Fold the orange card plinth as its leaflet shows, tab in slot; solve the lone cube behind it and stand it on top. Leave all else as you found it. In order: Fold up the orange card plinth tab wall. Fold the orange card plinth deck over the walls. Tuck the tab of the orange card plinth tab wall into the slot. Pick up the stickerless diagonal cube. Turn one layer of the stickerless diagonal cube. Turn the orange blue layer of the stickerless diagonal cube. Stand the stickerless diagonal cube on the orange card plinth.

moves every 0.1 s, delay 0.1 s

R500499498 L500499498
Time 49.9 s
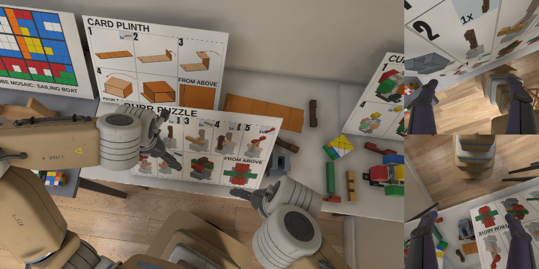C573 R535670257500600500413500550126t500426646i500574647e558598204 L468679292500600500587500450126t500575646i500426647e416600274

R500496498 L500496498e501501504
R500490498e500497505 L500490498e501501509
R500483498e501492507 L501482499e501496512
R501476498e499487507 L501476499e502492512
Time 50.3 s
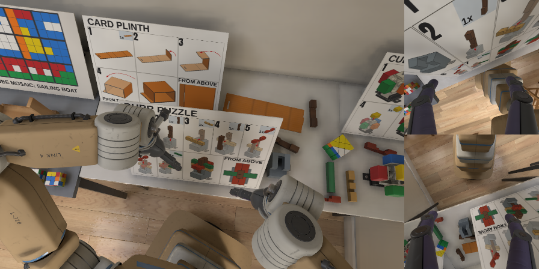C573 R535667256500600500413500550126t500426646i500574647e558597204 L468677292500600500587500450126t500575646i500426647e416600275

R501471498e495483505 L500470498e503488509
R500471498e494483505 L500470498e502483505
R500475498e495482504 L500474498e503480502
R500477498e496481502 L501477499e503478500
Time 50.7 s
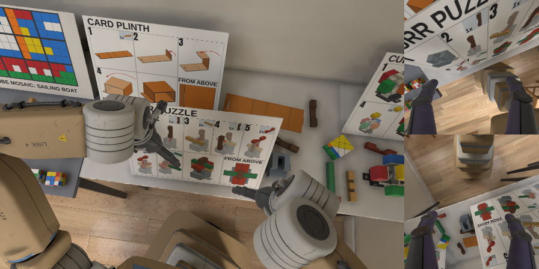C573 R535656256500600500413500550126t500426646i500574647e558590206 L468665292500600500587500450126t500575646i500426647e416595278

R501477498e497480501 L501477499e502478500
R501477498e497480501 L501476498e502478500
R500479498e498480501 L500478498e501479500
R500481498e500481502 L500480498e501480501
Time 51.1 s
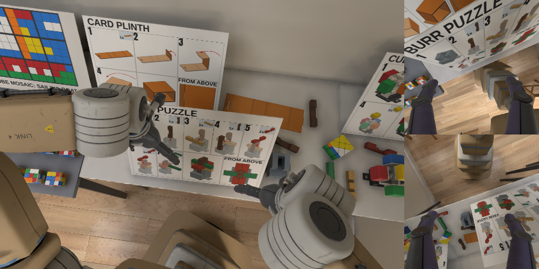C573 R535647257500600500413500550126t500426646i500574647e557581206 L468656292500600500587500450126t500575646i500426647e416586278

R500486498e503484503 L500486499e501483503
L501493499
hold
R501499498
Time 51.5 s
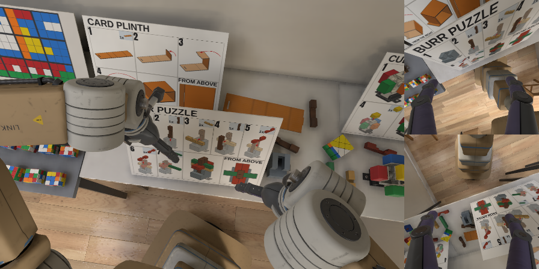C573 R535643257500600500413500550126t500426646i500574647e558575207 L468652292500600500587500450126t500575646i500426647e416579279

L500497498
hold
hold
hold
hold
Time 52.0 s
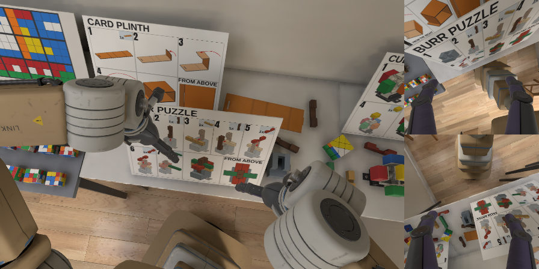C573 R535643257500600500413500550126t500426646i500574647e558575207 L468652292500600500587500450126t500575646i500426647e416579279

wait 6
Lt500499501i500501500
Lt500479508i500508504
Lt500446510i500530510
Lt500419499i500552509
Lt500408475i500553505
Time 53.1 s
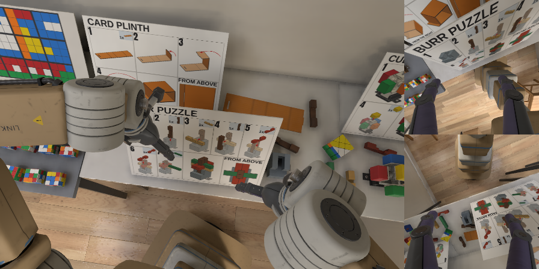C573 R535643257500600500413500550126t500426646i500574647e558575207 L468652292500600500587500450099t500551655i500435651e416579279

Lt500438474i500534501
Li500516499
Lt500482487i500517499
Lt500485488i500518499
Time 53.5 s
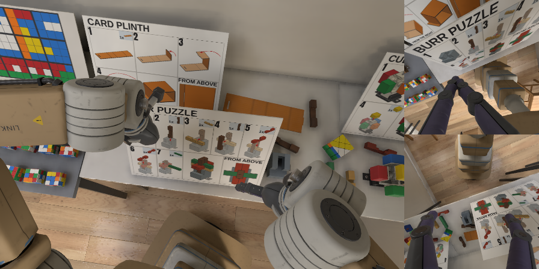C573 R535643257500600500413500550126t500426646i500574647e558575207 L468652292500600500587500450000t500477643i500467658e416579279

R501499498500501500500t500507500i500493500 L502498498500498500500t500487489i500516499
R503499500500505501500t500512500i500488500 L507497498498491501500t500485487i500517499e509494497
R506499502500510502500t500511500i500489500e502500499 L513496499496483501500t500484485e517489494
R510500503499515504500t500509499i500490499e505498498 L520494500494474501500t500484485i500515499e525486492
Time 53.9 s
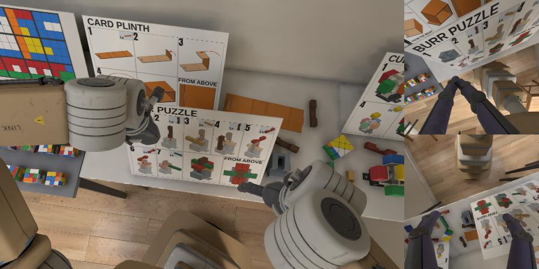C573 R535643257500600500415500552117t500433647i500566647e558575207 L469652292500600499589500454000t500477643i500467658e417578278

R512499504499519504500t500506500i500489500e506498498 L524493500493467502500t500484484e529487492
R512499505499520504500t500505500i500489500e507500499 L526493501492463502500i500514500e529493496
R512498505499521505500t500506500i500488500e508500499 L526493501492463501500t500486486e526501502
R511499505499520505500t500507500i500489497e510501498 L525493500492464501500t500488488i500514500e523504503
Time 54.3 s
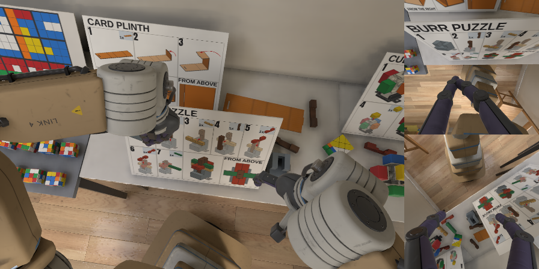C573 R539643259494600499430497572094t500443646i500553647e560574206 L478650293500599488600500497000t500476641i500466658e428573275

R512499505500521504500t500508500i500489492e511503500 L526493500492464502500t500489488e522504503
R512499505500520504500t500508500i500487485e512504502 L526493500492464502500t500487486i500512500
R512499505499520505500t500508497i500488487e512504502 L526494500492463502500t500486485e516508506
R512501505499521505500t500508494i500489492e512506502 L525495500492463501500e512508507
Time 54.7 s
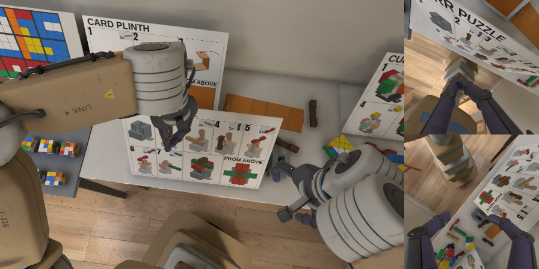C573 R544643262488599500454494589068t500452646i500537639e565575205 L489647293506597478589505546000t500479641i500468658e437575276

R512502505499521504500t500508491i500492497 L524496500492464501500t500484483i500509500e509510507
R512502505499521504500t500511487 L525497499492463501500t500488487e508510508
R511503505499520505500t500510490 L526497499492463502500t500486486i500508500
R511504505499520505500t500508494e516507500 L526498499492463502500t500489489
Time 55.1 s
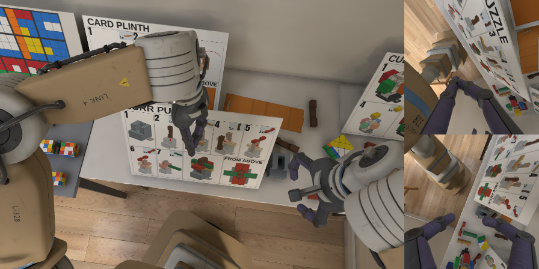C573 R549644265482598503483494598044t500465636i500525631e570577206 L499646294516595472554515583000t500479640i500467658e440578279

R512505504499521505500t500506498 L525499499492463502500t500487488e503514510
R512504504499521504500t500501502i500499500 L525499500492462501500e500513509
R511504504499521504500t500497503i500492498 L525499499491462501500e501513509
R511504505499520504500t500503499i500499500 L525499499491463501500t500487489
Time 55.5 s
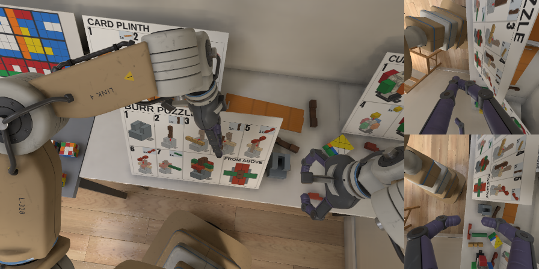C573 R553646268476597507512496599035t500473631i500524630e577580206 L510646294528592474505526596000t500480640i500468658e441583282

R511505505500519504500t500504498 L523499499492466501500
R510504503500516504500i500504501 L520499499494470501500t500488489
R508503502500514503500 L517499498495475501500t500489491
R505502501499510502500 L512498498496482501500t500488489i500508499
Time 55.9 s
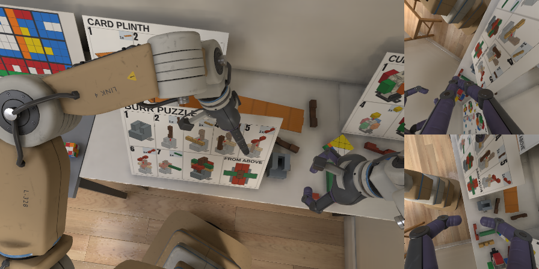C573 R558648271474596513539498592031t500475630i500523630e583584205 L520646295538590479459536584000t500479640i500467658e443588286

R503501500500507501500 L508499498497488500500t500490491i500508499
L503499499498493500500t500488490i500509499
R500499499500501500500 Lt500485488i500509498
Lt500488491i500507498
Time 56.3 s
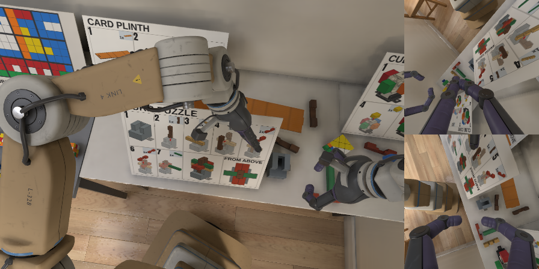C573 R559649272473595515548500588032t500475630i500524630e586585205 L524646294540590483444539573000t500481641i500467658e444589286

hold
L500499498t500491492i500510498
Lt500493494i500511499
R499499496 Lt500491492
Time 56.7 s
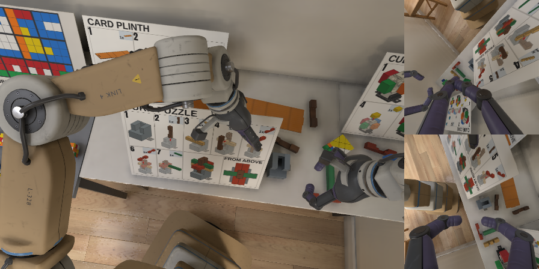C573 R559649272473595515549500587032t500475630i500524630e585585205 L524646295541590483443539572000t500475638i500468656e444589286

R498498496
Lt500494494i500510500
Lt500493493
R500499498 Lt500492492
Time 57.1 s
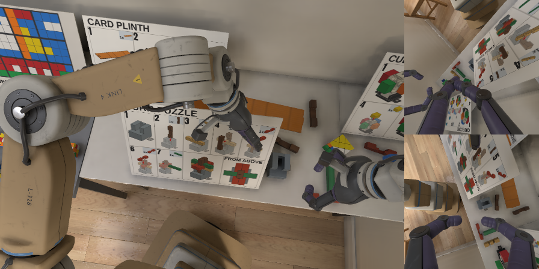C573 R559648271473595515548500587032t500475630i500524630e586585205 L524646294540590483443539572000t500476638i500468657e444589286

Lt500493493i500512500
Li500510500 B501499501
Lt500491492i500511500 B505497503
Li500510499 B511494507
Lt500493493 B517490511
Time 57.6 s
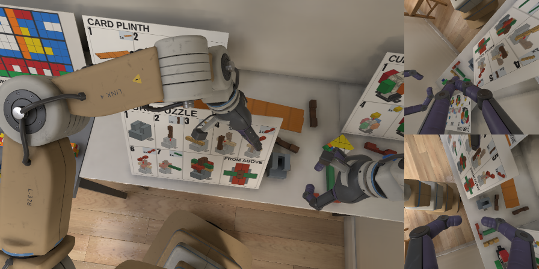C573 R560648272473595515548500588032t500475630i500524630e586585206 L524646295541590483443539572000t500476638i500467657e445589286

Lt500492493i500510499 B523486514
Lt500491493i500510499 B528482518
Lt500489490 B533479521
Lt500493493i500511499 B538477524
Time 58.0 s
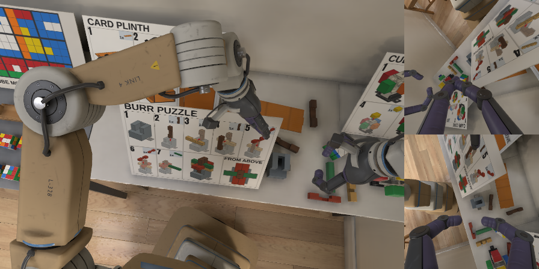C573 R566649281473595514544500590032t500475630i500524630e594585215 L530646303541590485440540569000t500475637i500467657e450589290

Lt500494494i500510500 B541476525
Lt500494494i500511500 B542475527
Lt500491492i500512499 B544474528
Lt500491492i500511499 B545474528
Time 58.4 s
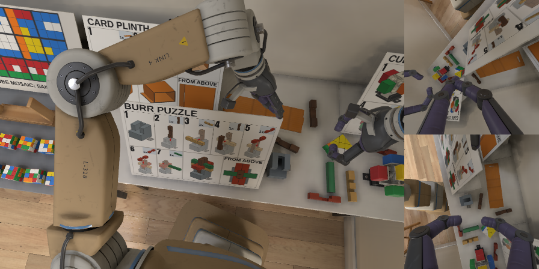C573 R575649296472595511537500593032t500475630i500524630e608585231 L538646315542590488435539565000t500476637i500467657e459589296

Lt500493494i500510499 B545474528
Lt500493494i500511499 B543475527
Lt500492493i500510499 B540476525
Lt500493494i500510499 B536478523
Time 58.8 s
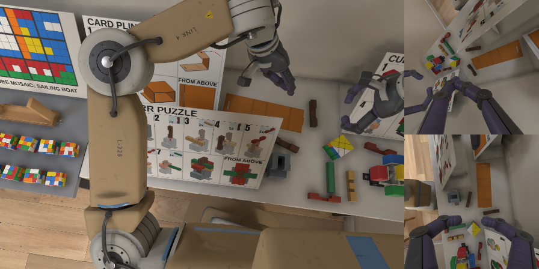C573 R584649313471595509530500595032t500475630i500524630e622585251 L546646329543590491430539560000t500475637i500468656e468589304

Li500512499 B533480521
Lt500492492i500511500 B527484517
Li500512499 B521487513
Lt500494494 B515490509
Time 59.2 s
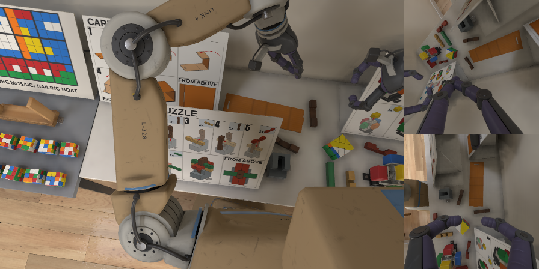C573 R590649326470595508525500597032t500475630i500524630e632585267 L550646339543590494427539556000t500475637i500467657e474589310

R499499497 Lt500493494i500510500 B509494506
Lt500492493i500510500
hold
Lt500493494
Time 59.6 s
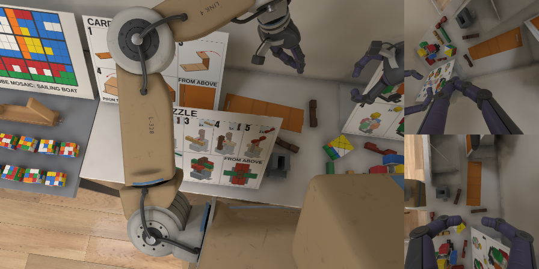C573 R591648329470595507523500597032t500475630i500524630e635585272 L551646342544590494426539555000t500475637i500467657e476589312

Lt500492493i500511499
Li500510499
Lt500490491i500511499
Lt500493494
